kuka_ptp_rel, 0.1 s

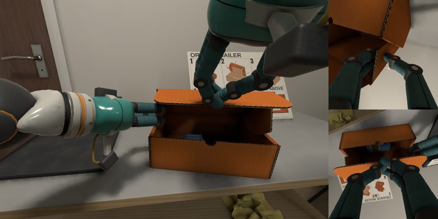R joints 119 48 -86 140 59 -87 32, 408 -30 181, 60 11 -79, -4 99 11, 0, tips 0 -1 143, 12 2 145, -12 2 146. L joints 18 22 -16 135 -164 51 113, 483 87 113, 82 -49 -29, 43 87 -26, 2, tips 0 9 146, 12 -9 147, -12 -11 148. Torso joints 431. Base. Head 10 19. Camera 195 16 228, 93 16 -32, 17 -99 0

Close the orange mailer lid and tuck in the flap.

R: PTP_REL {A1 -0.01, A2 -0.07, A3 -0.02, A4 -0.08, A5 0.01, A6 0.01, A7 -0.02}
R: SET_middle({middle_x 0.0, middle_y -0.9, middle_z -0.1})
L: PTP_REL {A1 -0.33, A2 1.16, A3 0.96, A4 0.08, A5 4.20, A6 -1.03, A7 -1.41}
L: GRIP(6.8)
L: SET_thumb({thumb_x 0.0, thumb_y 1.7, thumb_z -0.2})
L: SET_index({index_x 0.0, index_y -1.9, index_z -0.3})
L: SET_middle({middle_x 0.0, middle_y -1.9, middle_z -0.3})
